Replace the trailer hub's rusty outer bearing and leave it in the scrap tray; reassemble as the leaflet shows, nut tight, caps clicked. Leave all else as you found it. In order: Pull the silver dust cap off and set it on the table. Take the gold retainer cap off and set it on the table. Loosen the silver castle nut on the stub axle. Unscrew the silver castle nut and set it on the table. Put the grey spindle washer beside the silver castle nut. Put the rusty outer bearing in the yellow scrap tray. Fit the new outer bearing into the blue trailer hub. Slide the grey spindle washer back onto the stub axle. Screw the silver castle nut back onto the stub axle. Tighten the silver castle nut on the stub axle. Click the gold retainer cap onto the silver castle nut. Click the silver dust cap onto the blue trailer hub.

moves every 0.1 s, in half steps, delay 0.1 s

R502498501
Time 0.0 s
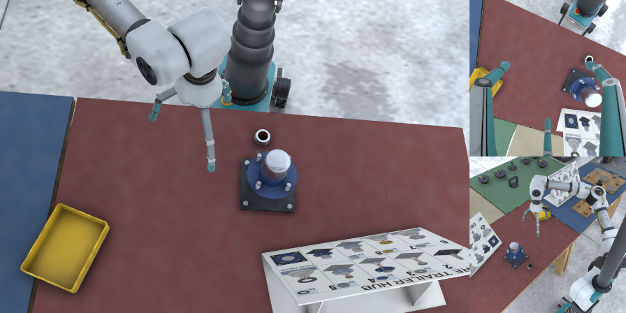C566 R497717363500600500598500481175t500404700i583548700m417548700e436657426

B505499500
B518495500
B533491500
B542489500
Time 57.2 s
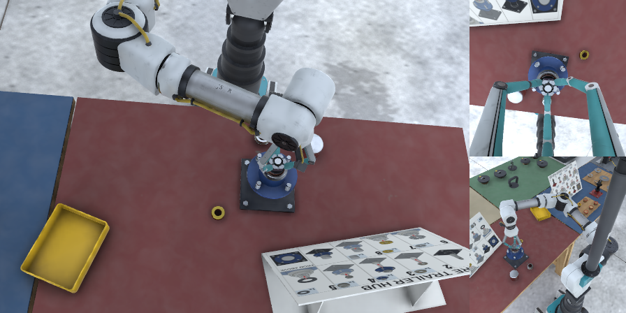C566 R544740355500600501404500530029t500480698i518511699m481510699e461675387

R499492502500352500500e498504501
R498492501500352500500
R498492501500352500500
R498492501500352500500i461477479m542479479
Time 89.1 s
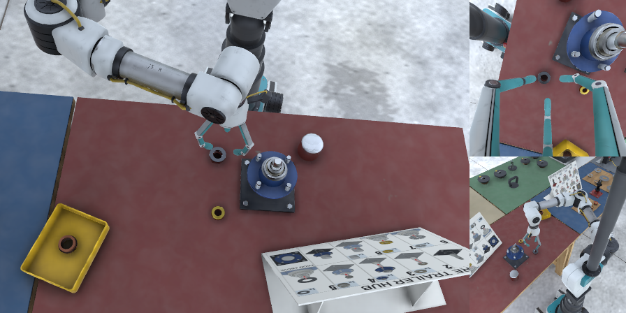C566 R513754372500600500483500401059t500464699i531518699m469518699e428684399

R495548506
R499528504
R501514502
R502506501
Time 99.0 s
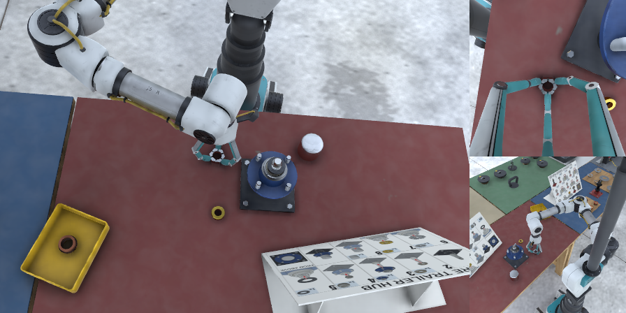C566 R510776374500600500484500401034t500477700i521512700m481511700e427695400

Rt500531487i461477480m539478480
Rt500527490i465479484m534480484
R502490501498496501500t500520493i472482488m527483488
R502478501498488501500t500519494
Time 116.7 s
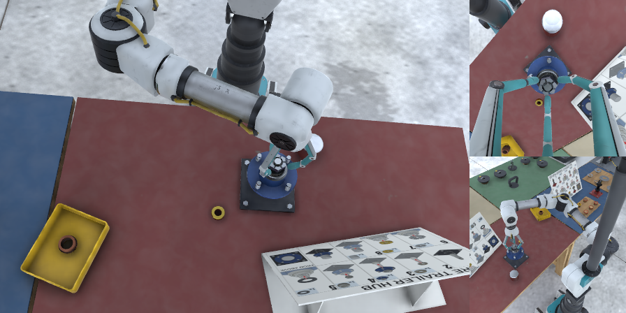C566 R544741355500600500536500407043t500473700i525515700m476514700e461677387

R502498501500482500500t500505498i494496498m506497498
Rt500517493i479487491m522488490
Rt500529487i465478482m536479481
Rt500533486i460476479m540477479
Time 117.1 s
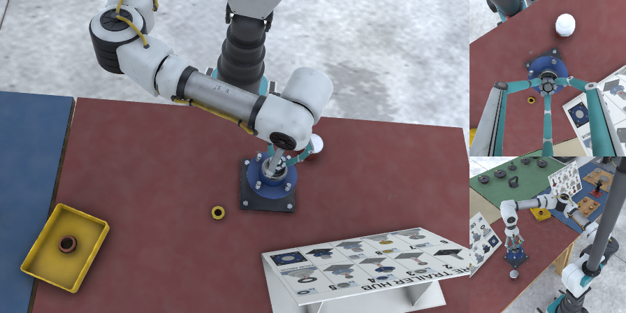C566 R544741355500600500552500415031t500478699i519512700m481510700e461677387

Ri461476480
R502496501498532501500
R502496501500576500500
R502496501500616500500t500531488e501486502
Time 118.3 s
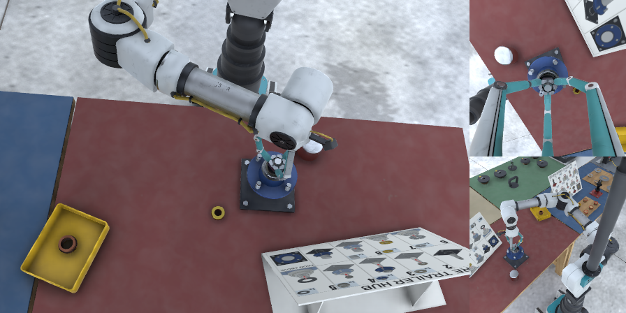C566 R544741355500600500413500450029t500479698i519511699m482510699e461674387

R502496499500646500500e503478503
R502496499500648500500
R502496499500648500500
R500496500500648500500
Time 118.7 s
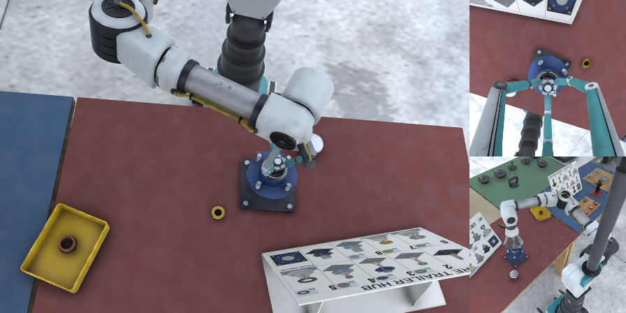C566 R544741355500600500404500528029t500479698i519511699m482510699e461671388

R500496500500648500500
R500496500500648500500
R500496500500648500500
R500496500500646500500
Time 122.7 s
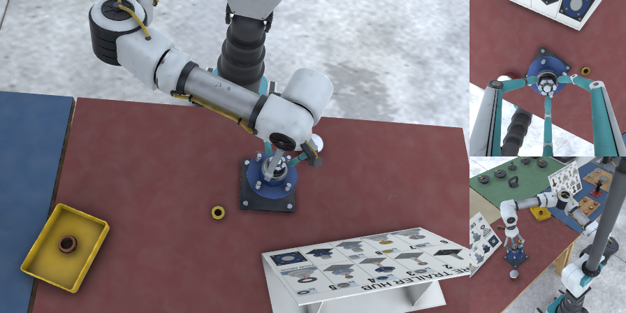C566 R544741355500600500402500479050t500469700i528516700m473516699e461673387

R502498501500352500500
R502500501500352500500
R502498501500352500500
R502498501500352500500
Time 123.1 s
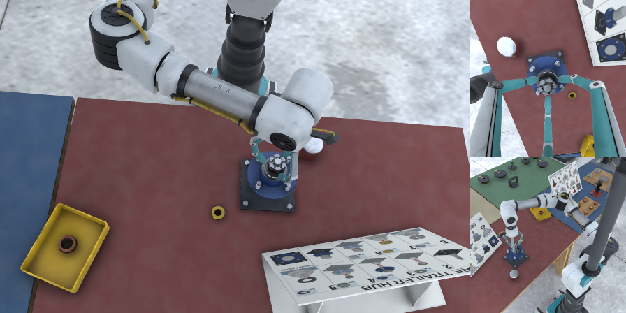C566 R544741355500600500439500420050t500469700i528516700m473516699e461675387

R502498501500352500500e500506500
R502500501500352500500
R502498501500364500500t500505500i496498500m503497500
R503498503500394500500t500510500i491495500m508495500
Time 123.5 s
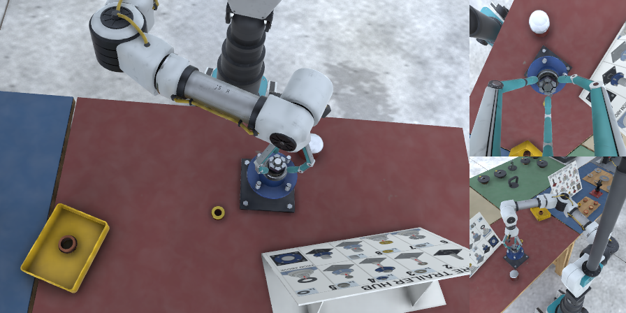C566 R544741355500600500516500401050t500469700i527516700m473516699e461676387

R502498501500428500500t500512500i489494500m510494500
Rt500511500i490494500m510494500
Rt500504498i496497498m504498498
Rt500516493i481487491m519489492
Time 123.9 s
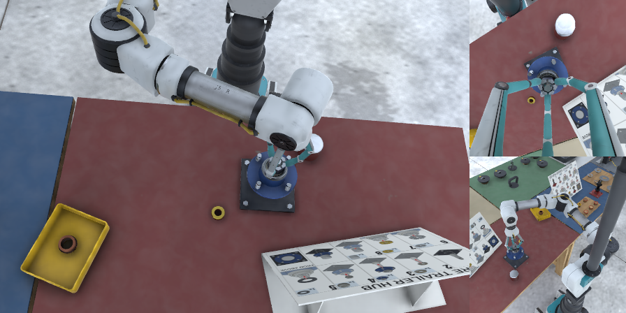C566 R544741355500600500553500415032t500478701i519512701m480511700e461677387

Rt500524490i471481486m529484487
Rm528484488
R502496501498502501500
R502496501500536500500
R502496501500580500500
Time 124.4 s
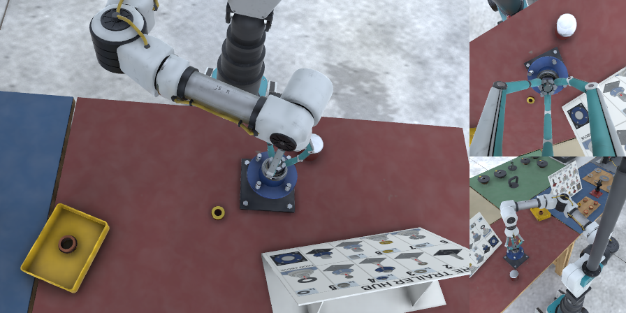C566 R544741355500600500554500416030t500479698i518511699m482511699e461677387

R502498501500618500500m526484489
R502498501500638500500
R502498501500644500500
R502498501500646500500
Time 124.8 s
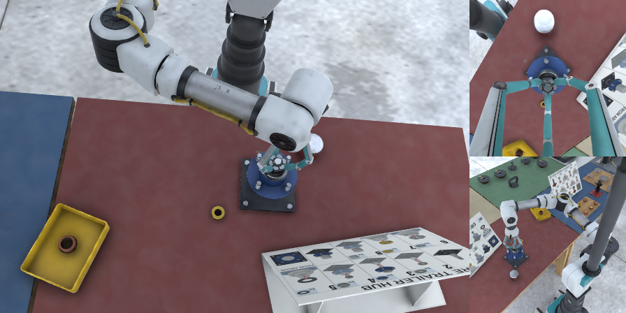C566 R544741355500600500505500400030t500479698i519511699m482511699e461676387

R502496501500648500500
R502496501500648500500i472482488
R502498501500648500500t500525491i471481486m529483487e501484502
R502498501500648500500t500528490i467479484m533481485
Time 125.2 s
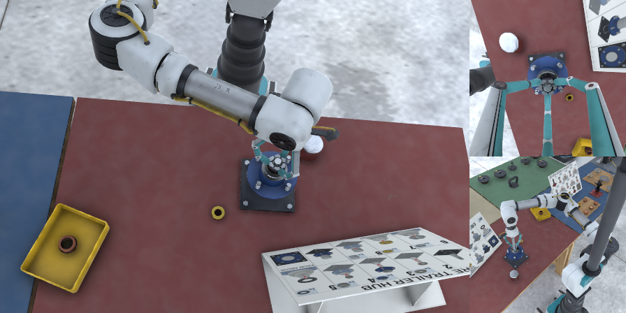C566 R544741355500600500431500427030t500478698i518511699m482511699e461675387

R502498499500648500500t500531488i463477481m537478482
R502496499500648500500t500525491i469480486m530482486
R502496499500648500500t500526491i469480485m531481486
R502496499500648500500t500529489i465477482m535479483
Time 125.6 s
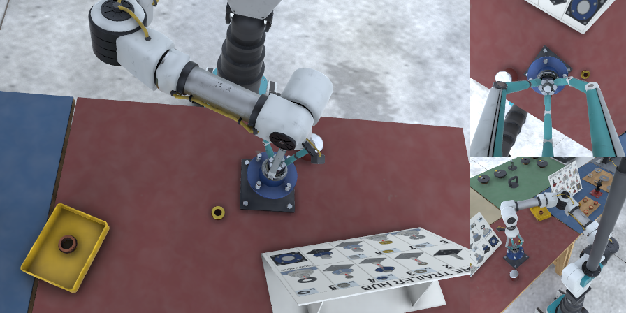C566 R544741355500600500400500509030t500479698i518511699m482511699e461672388

R502498499500648500500t500532487i461475479m539477480
R502496499500648500500e501482504
R500496500500648500500
R501496502500648500500t500531488m538476480
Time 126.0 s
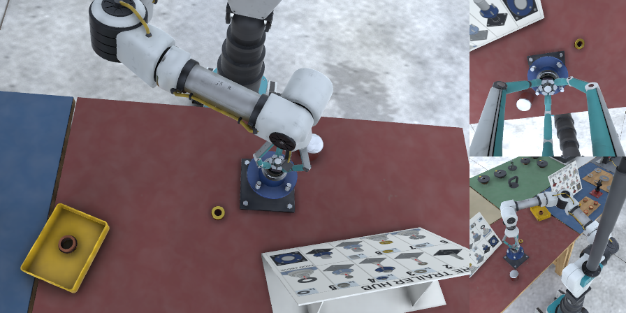C566 R544741355500600500430500572029t500479698i518511699m482511699e461670388

R501496502500648500500
R501496502500648500500
R501496502500648500500t500526491i468478484m532480485
R502496501500648500500t500525491i469479485m531481485
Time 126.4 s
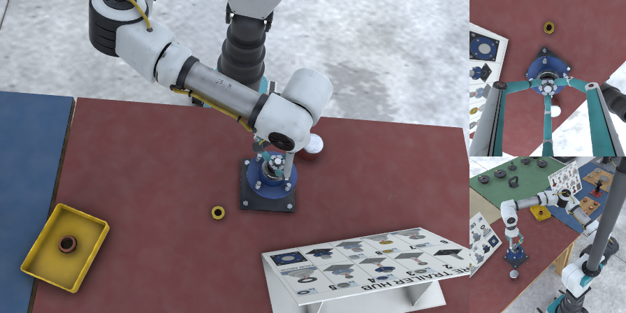C566 R544742355500600500504500600029t500479698i518511699m482511699e461667389

R502496501500648500500
R502496501501648502500t500521493i473481488m527483488e511470507
R502496501501648502500t500525492i469479485m531480486
R502496501500646500500t500519494i476484490m523485490
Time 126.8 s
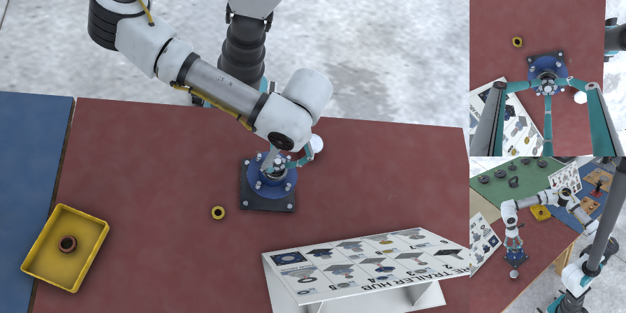C566 R544742355500600500575500566030t500479698i519511699m482511699e462663390

R501496502500622500500t500508498i490493497m510493497
R501496502500590500500t500500499i500501500m499500500
R501498502500552500500t500499500i500501500m499501500
R502498501500526500500t500499500i501501500m498500500
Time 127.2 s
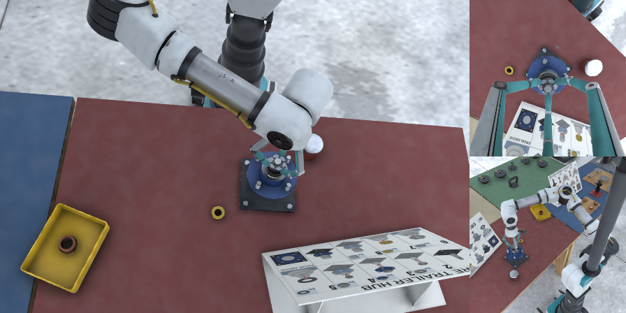C566 R544741355500600500600500502032t500478698i520512699m482512699e463659391

Rt500498500i501501500m498500500
Rt500496500i503502500m496502500
Rt500492501i506504500m494503500
Rt500494501i505503500m494503500
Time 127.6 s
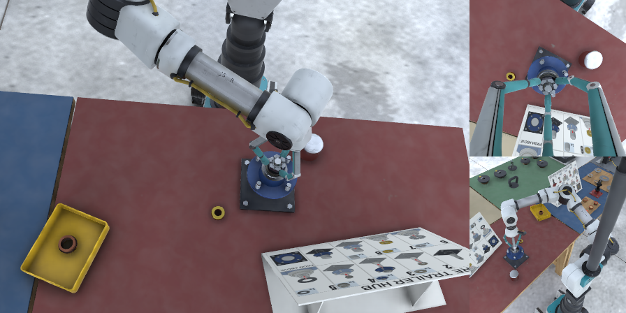C566 R544741355500600500600500490038t500475698i522513699m479513699e463658391

hold
R502498501500480500500t500499500
R502498501500438500500
R502498501500396500500
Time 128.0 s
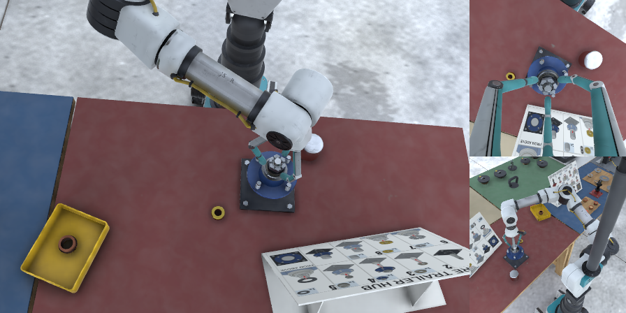C566 R544741355500600500600500492050t500469699i527516700m473516699e463658391

R501498502498368501500
R501498504498356501500
R503498503498354501500
R503498503500352500500
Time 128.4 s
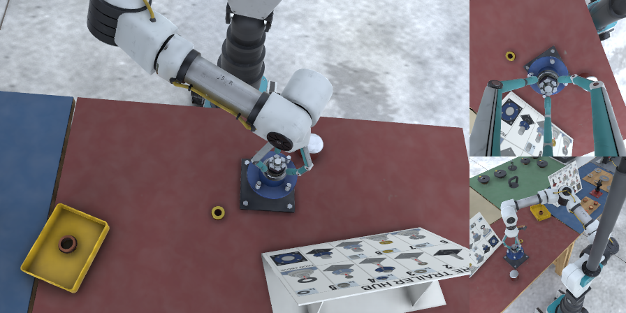C566 R544741355500600500586500552050t500469699i527516700m473516699e462662390

R502500501500352500500e498520494
R502498501500352500500
R502498501498352501500
R502498501498352501500
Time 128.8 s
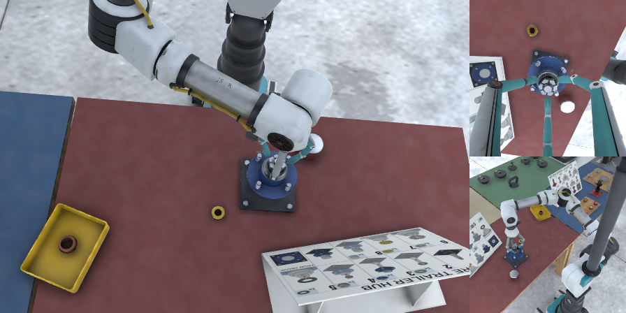C566 R544741355501600500521499598050t500469699i527516700m473516699e461665389

R502500501498352501500
R502498501500352500500
R501498502500352500500
R502498501500352500500
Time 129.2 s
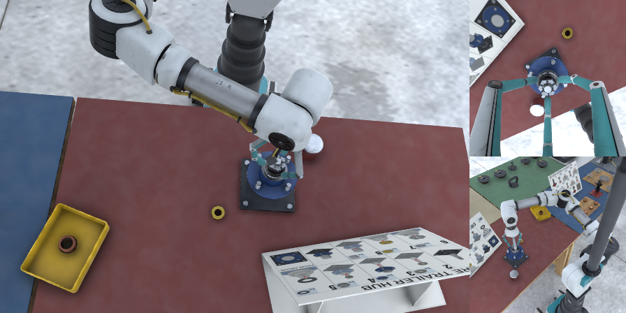C566 R544742355500600500444500583050t500469699i527516700m473516699e461669388

R501500502498352501500
R502498501498352501500
R503498503498352501500
R503498503500354500500
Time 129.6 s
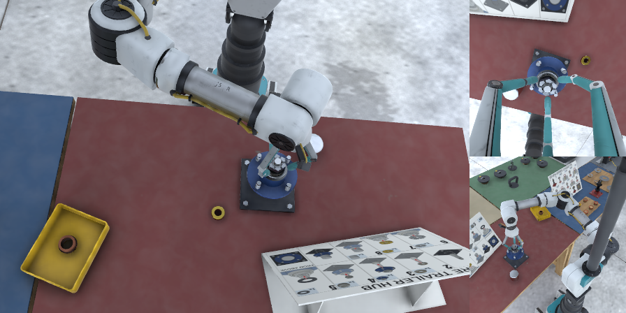C566 R544741355500600500401500516050t500469699i527516700m473516699e461672388

R503498503500354500500
R502498501500352500500
R502498501500352500500
R502498501500352500500
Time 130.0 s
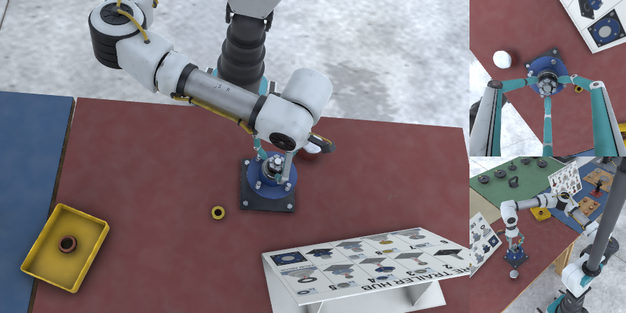C566 R544741355500600500420500440050t500469699i527516700m473516699e461675387

R502498501500352500500
R502498501498352501500
R502498501498352501500
R502498501500366500500t500504500i496497500m504498500
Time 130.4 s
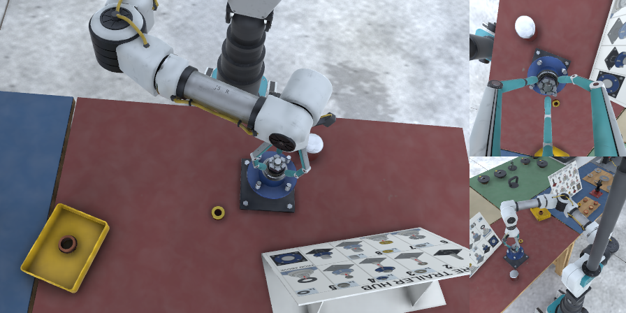C566 R544741355501600500488500401050t500469699i527516700m473516699e461677387

R501498502501396502500t500510500i491494500m509495500
R501498502501432502500t500511500i490494500m510494500
Rt500511500i490494500m510494500
R502498501500484500500t500504499i493496498m504497499
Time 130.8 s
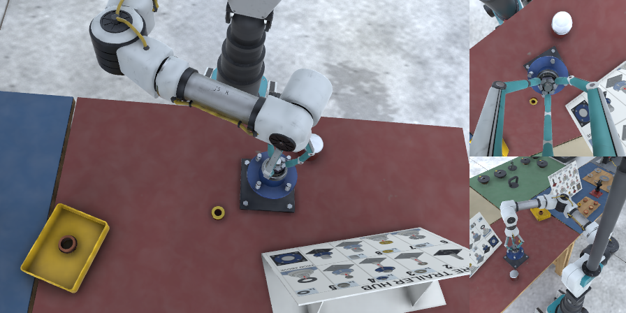C566 R543741355500600500549500413034t500477699i521512700m480512699e461678387

Rt500514495i481487492m518490493
R502500501t500522490i470480485m529484486
Rt500522491i472481486m528485487
R502498501498506501500i472482487m527486488
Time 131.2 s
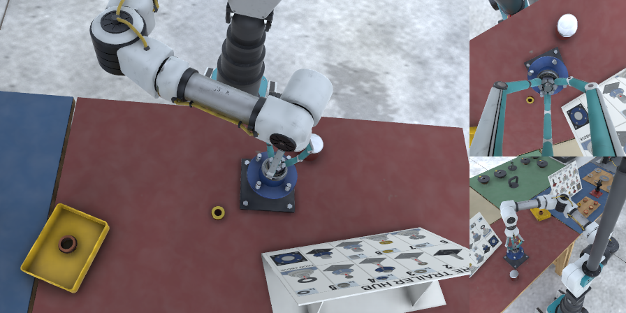C566 R544741355500600500555500417030t500478699i519512699m482510699e461678387

R502496501500542500500t500521493e500492500
R502496501500584500500
R502498501500622500500
R502498501500640500500
